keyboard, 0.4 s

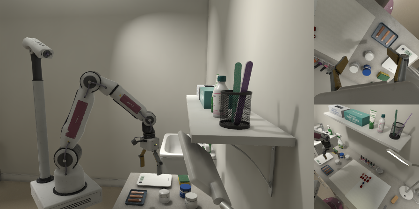R -36 526 1158, 3 100 -2, -64 4 77, 134. Camera 736, 0 15 99, 100 0 0

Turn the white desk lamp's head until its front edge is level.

> d1 r45 s81 k5 q2 l5 x70
